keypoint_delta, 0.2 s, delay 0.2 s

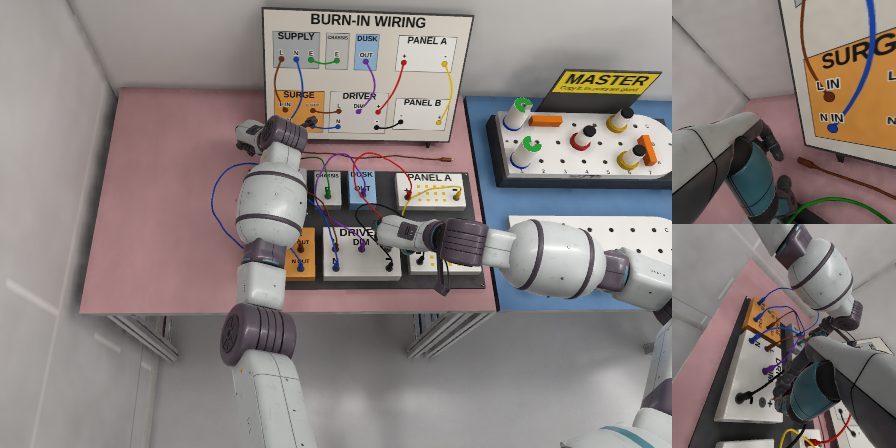R 214 1097 462, 8 95 30, -93 -3 37, 0, tips 23 48 153, 33 61 153, 9 71 154. L -124 1176 729, -1 100 -1, 77 0 -64, 14, tips 25 -34 133, 26 -83 135, 9 -54 93. Base. Camera 1201, 7 91 41, 100 -7 0

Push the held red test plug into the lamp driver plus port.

R498514497505499497505500497t500508497i499498499m500496498 L508511518492499501506499499t500495498i500505498m500500498
